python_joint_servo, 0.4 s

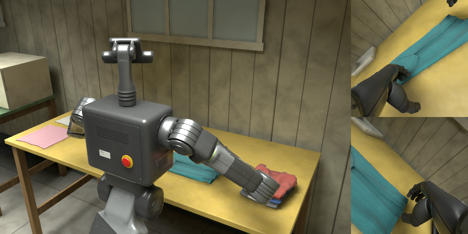R joints 33 47 -58 124 10 -67 58, 436 -139 83, 23 5 -97, 95 21 24, 44, tips 15 17 125, 21 76 125, 4 76 126, -13 77 122, -28 79 109. L joints 38 49 -73 137 18 -91 79, 310 148 55, -9 0 -100, -100 -1 9, 77, tips 15 -1 124, 21 -92 125, 4 -93 125, -12 -93 121, -28 -94 107. Torso joints 337. Base. Camera -831 -707 905, 78 49 -39, 52 -85 -2
right.servo_j([0.568, 0.813, -1.011, 2.171, 0.170, -1.163, 1.007])
right.gripper.move(0.044)
right.move_thumb(0.015, 0.017, 0.125)
right.move_index(0.021, 0.076, 0.125)
right.move_middle(0.004, 0.076, 0.126)
right.move_ring(-0.013, 0.077, 0.122)
right.move_little(-0.028, 0.079, 0.109)
left.servo_j([0.665, 0.854, -1.278, 2.393, 0.306, -1.584, 1.381])
left.gripper.move(0.077)
left.move_thumb(0.015, -0.001, 0.124)
left.move_index(0.021, -0.092, 0.125)
left.move_middle(0.004, -0.093, 0.125)
left.move_ring(-0.012, -0.093, 0.121)
left.move_little(-0.028, -0.094, 0.107)
torso.move(0.337)
base.move(0.000, 0.000, 0.000)

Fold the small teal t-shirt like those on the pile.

right.servo_j([0.581, 0.823, -1.022, 2.176, 0.218, -1.123, 0.962])
right.move_thumb(0.015, 0.018, 0.125)
right.move_index(0.021, 0.077, 0.125)
left.servo_j([0.688, 0.923, -1.258, 2.390, 0.352, -1.482, 1.302])
left.gripper.move(0.055)
left.move_thumb(0.015, -0.009, 0.124)
left.move_index(0.021, -0.084, 0.125)
left.move_middle(0.004, -0.083, 0.125)
left.move_ring(-0.012, -0.081, 0.121)
left.move_little(-0.027, -0.083, 0.109)
